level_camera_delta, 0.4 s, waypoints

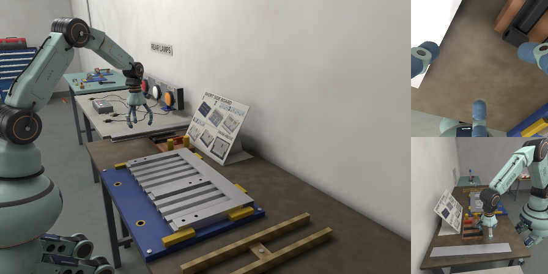R -331 473 1403, 3 100 -9, 49 -9 -86, 89, tips 0 -53 147, 45 26 147, -45 26 147. Base. Camera 1347, -1 37 93, 100 1 0

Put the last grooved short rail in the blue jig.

R569529606510506503510t500496500i505503499m495503499 B500500500
